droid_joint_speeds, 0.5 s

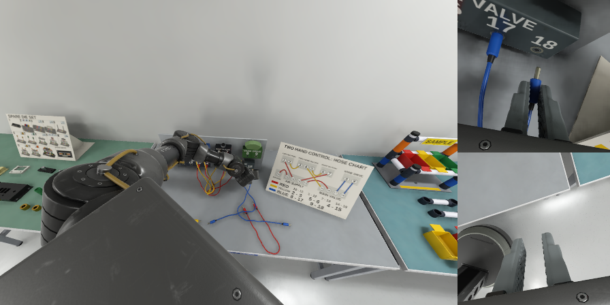R joints 92 60 -87 110 -80 -3 111, 519 -380 344, 22 12 -97, 48 -88 0, 20. L joints 54 36 -96 84 -22 -55 147, 609 290 67, 62 18 -76, 54 -80 26, 11. Torso joints 914. Base. Head 39 46. Camera 113 51 809, 54 44 -72, 63 -78 0

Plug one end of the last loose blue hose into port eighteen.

[0.00, 0.00, 0.00, 0.00, 0.00, 0.00, 0.00, 0.82, 0.00, -0.02, -0.01, -0.09, 0.05, 0.06, -0.04, 1.00, 0.000, 0.000, 0.000, 0.000, 0.00, 0.00]
